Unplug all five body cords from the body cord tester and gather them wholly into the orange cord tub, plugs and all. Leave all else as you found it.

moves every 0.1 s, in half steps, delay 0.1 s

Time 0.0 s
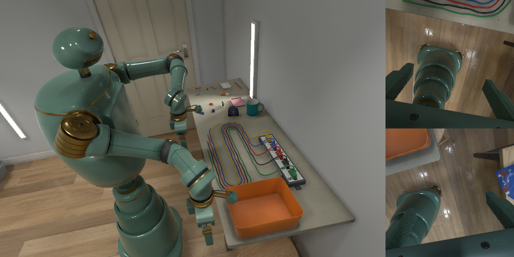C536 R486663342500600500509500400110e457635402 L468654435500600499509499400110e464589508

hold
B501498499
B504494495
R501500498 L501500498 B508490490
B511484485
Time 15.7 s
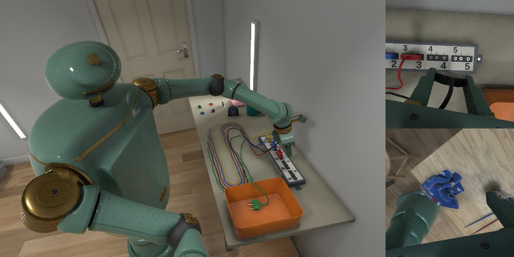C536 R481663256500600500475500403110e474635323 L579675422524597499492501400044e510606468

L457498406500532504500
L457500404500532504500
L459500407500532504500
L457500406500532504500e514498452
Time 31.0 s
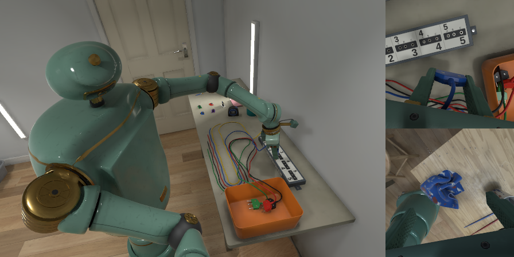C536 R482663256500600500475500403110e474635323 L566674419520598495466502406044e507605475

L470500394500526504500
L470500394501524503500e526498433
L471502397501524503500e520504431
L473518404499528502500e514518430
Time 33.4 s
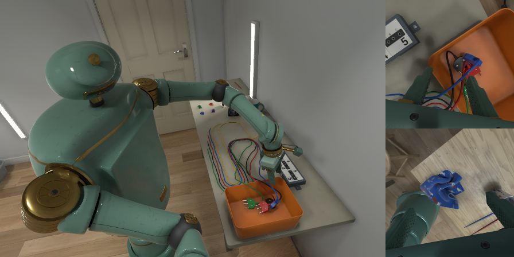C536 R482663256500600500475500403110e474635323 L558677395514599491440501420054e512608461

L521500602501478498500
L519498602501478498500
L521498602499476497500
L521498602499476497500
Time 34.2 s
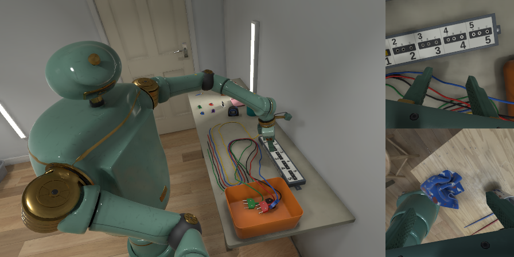C536 R482663256500600500475500403110e474635323 L568677440521598495473501404054e500606485

L519498602501476498500
L520498600499476497500e484490520
L521502602500476496500e488492515
L519514595500476496500
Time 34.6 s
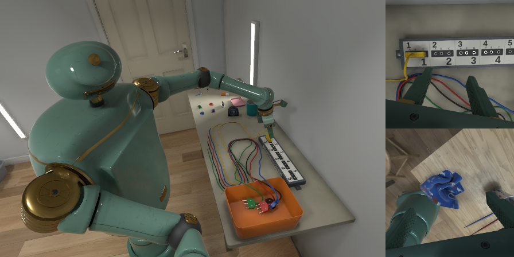C536 R482663256500600500475500403110e474635323 L573677463523597499491501400054e495604491

L516532586500474496500
L511564554499478497500
L507586522501484498500
L500578504501490498500
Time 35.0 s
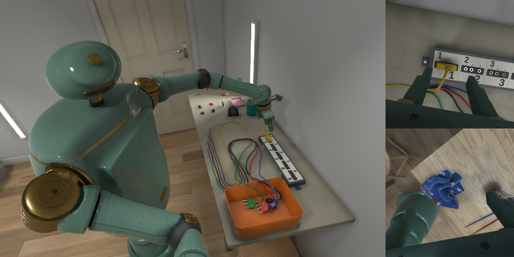C536 R481663256500600500475500403110e474635323 L577685481525597502509499400054e495607490

L498560499501496498500
L499550497
L499542497
L501524498
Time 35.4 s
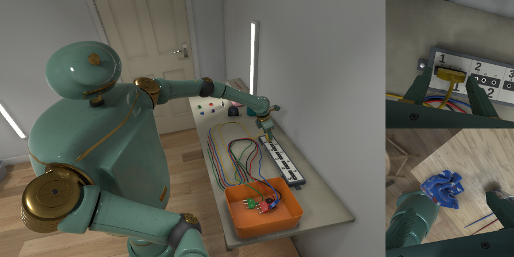C536 R481663256500600500475500403110e474635323 L577700482525597503513500401054e498615484

hold
hold
L498498499
hold
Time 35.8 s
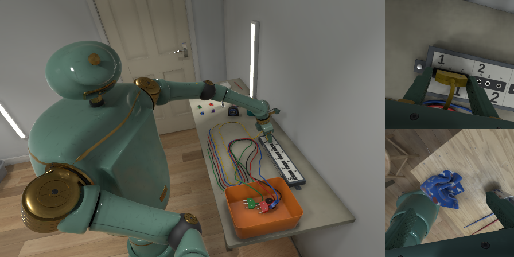C536 R482663256500600500475500403110e474635323 L577703482525597503513500401054e498617482

L500500500500500500460
L500500500500500500460
L498498499500500500460
L499498502500500500490
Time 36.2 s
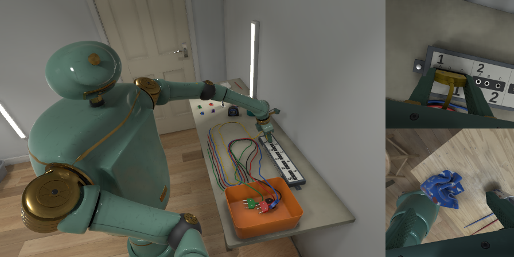C536 R481663256500600500475500403110e474635323 L577703481525597503513500401044e498617482

L499498502500500500490
L499498502500500500490
hold
L499492502
L499484502
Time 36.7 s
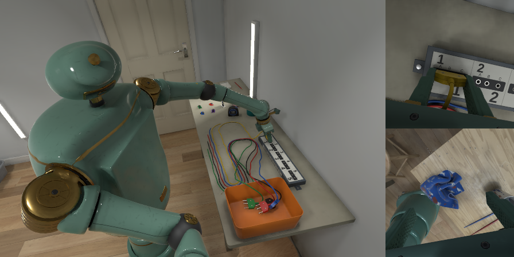C536 R482663256500600500475500403110e474635323 L577703481525597503513500401044e498617482

L499476502
L497466501501500498500
L497456501
L497448501
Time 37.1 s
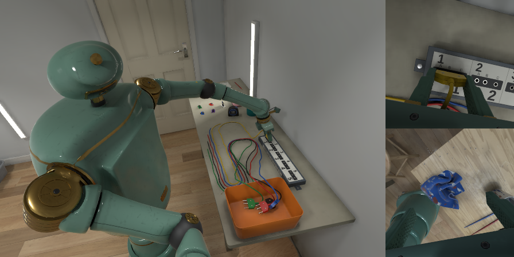C536 R482663256499600500475500403110e474635323 L577700481525597503513499401044e497616484

L499432502502506501500
L500412496501514503500e490452531
L493410474499518504500
L483422449500520504500
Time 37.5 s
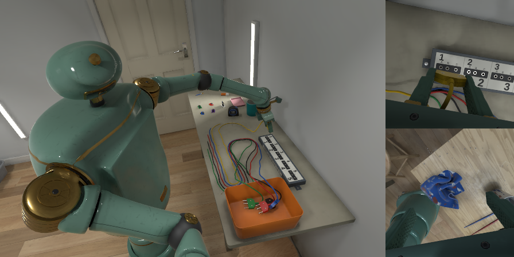C536 R482663256500600500475500403110e474635323 L577683481526597502507501400044e495608490

L477450425501522503500
L474480406500522504500
L472496399500520504500
L471500397499520502500
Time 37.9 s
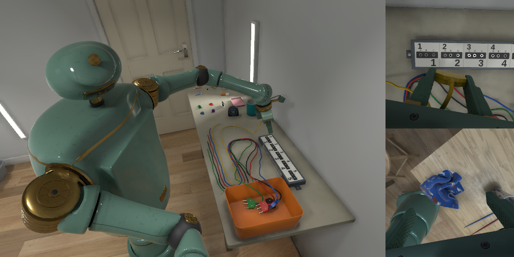C536 R481663256500600500475500403110e474635323 L572674463524597499491502400044e494603493

L470500399499522502500
L469500398500522504500
L470500399500520504500e527500470
L472500399501520503500e528498466
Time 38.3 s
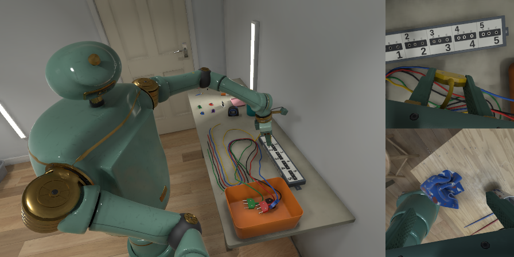C536 R481663256500600500475500403110e474635323 L565674441521598496475502403044e497604489

L472498399501520503500
L470498400499520502500
L470500400499520502500
L470500400500520504500
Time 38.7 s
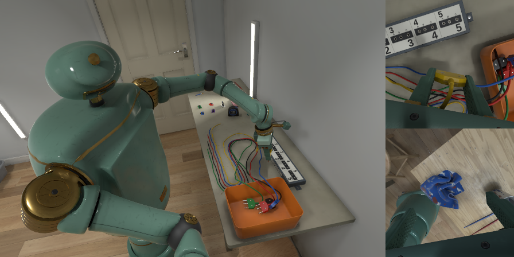C536 R482663256500600500475500403110e474635323 L558674418519598494460502408044e504605480

L472500401500520504500
L472500401499520502500
L470498400499520502500
L471502403501520503500
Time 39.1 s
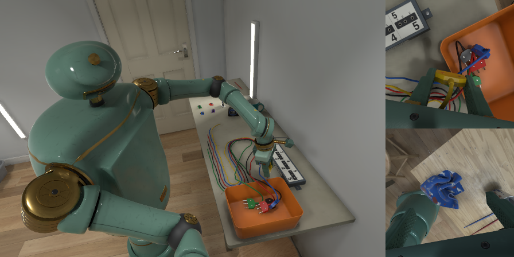C536 R482663256500600500475500403110e474635323 L551675396516598491446501416044e510607467

L474522411501524503500
L477546425499526502500
L486568454499524502500
L493584480499524502500
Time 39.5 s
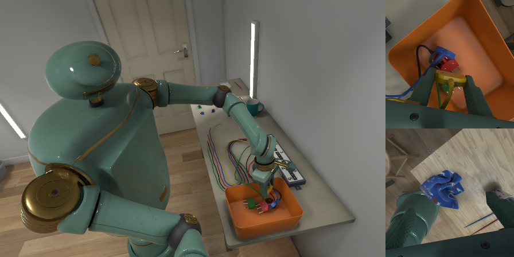C536 R482663256500600500475500403110e474635323 L546682378511599490432500427044e514611452

L497592497499522502500e490544477
L499586502502520501510e486540480
L499552504e490528488
L499516504
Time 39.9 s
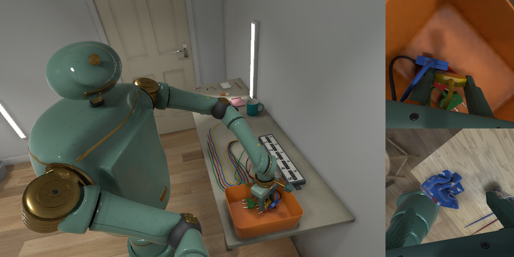C536 R482663256500600500475500403110e474635323 L545701376508599490421500438054e511621445

hold
hold
hold
hold
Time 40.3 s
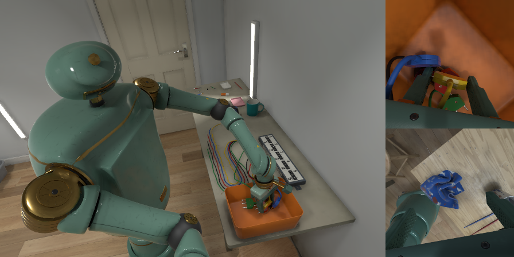C536 R482663256500600500475500403110e474635323 L545701377508599489421500438054e511623445

hold
hold
L500456500500496500500
L500412500499490502500
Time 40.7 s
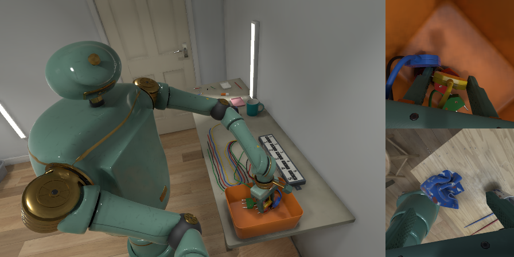C536 R482663256500600500475500403110e474635323 L545700377508599489422500438054e511623445

L499396502499488502500
L499398504501486503500
L497404518501482503500
L491416539501478503500
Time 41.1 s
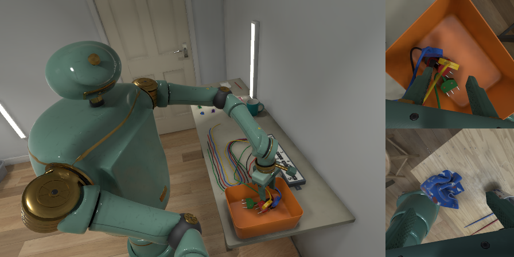C536 R482663256500600500475500403110e474635323 L545678377509599490428499430054e514612449

L482450575500470504500
L478482603500464504500
L475500615502462505500
L472504618502462505500
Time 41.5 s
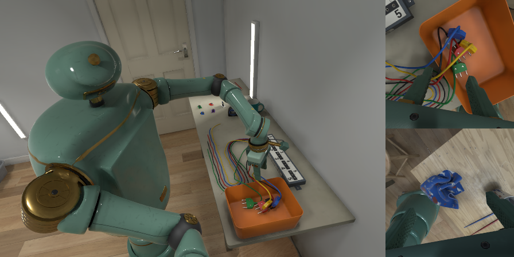C536 R482663256500600500475500403110e474635323 L542669395509599492447498415054e512604464

L473504616500462506500
L473504616500462506500
L472506618502462505500
L473506616502462505500
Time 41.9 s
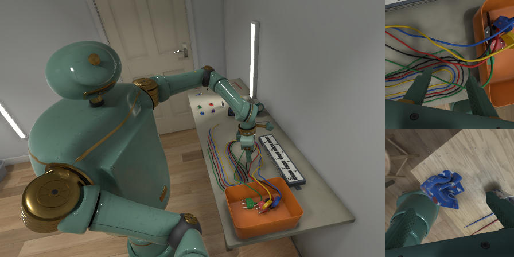C536 R482663256500600500475500403110e474635323 L537670421507600495473497404054e501601485

L474504617502462505500
L474504617502462505500
L473508614502462505500
L473512614500462504526
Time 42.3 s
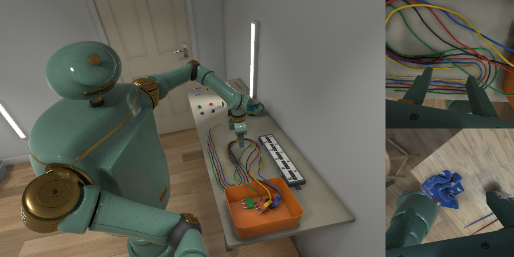C536 R482663256500600500475500403110e474635323 L532671447505600497502497400054e485598501

L475520608500464504500
L476530602502466505500
L479542593502468505500
L480552585501470503500
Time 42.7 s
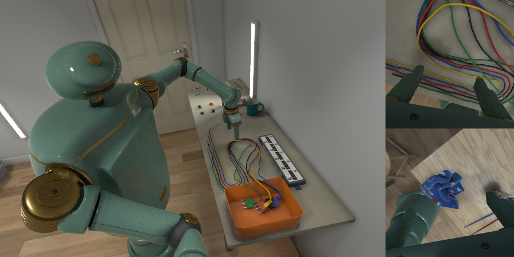C536 R481663256500600500475500403110e474635323 L527677470502600499529498404080e471595509

L482558581501470503500
L484554575501472503500
L490532543502484501500
L495510513
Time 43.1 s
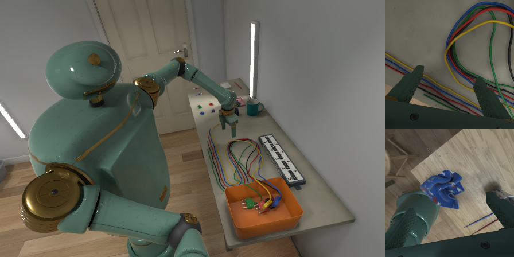C536 R481663256500600500475500403110e474635323 L523689487500600499549500413080e467595511

hold
L498498499500500500500
L500498500
hold
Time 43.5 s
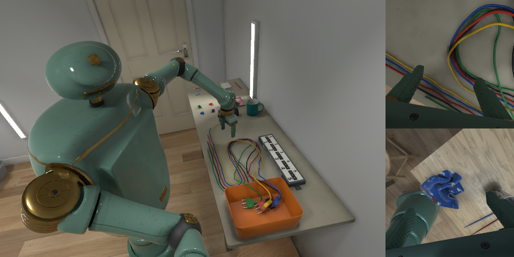C536 R481663256500600500475500403110e474635323 L523690488500600500550500413080e466595511

hold
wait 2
L501500498
hold
hold
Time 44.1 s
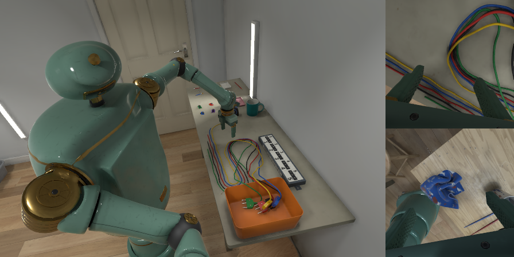C536 R481663256500600500475500403110e474635323 L523690487500600500550500413080e466595511

hold
L507516505500484500480
L514532508500470500500
L516538508500466500500
L514538508500468500500
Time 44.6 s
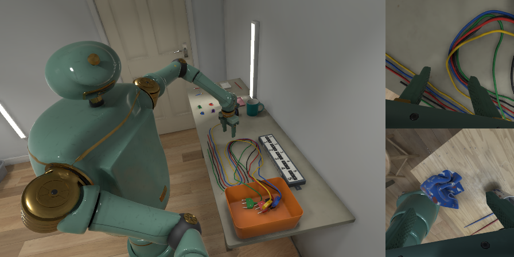C536 R481663256500600500475500403110e474635323 L525693488500600500559500420060e469597510

L510548506501476498500
L507556505501484498500e532520482
L503550503
L504534501
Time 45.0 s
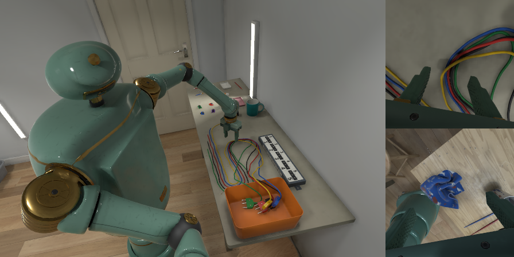C536 R481663256500600500475500403110e474635323 L527703489500600500573500431060e475602506

L497518501
hold
hold
hold
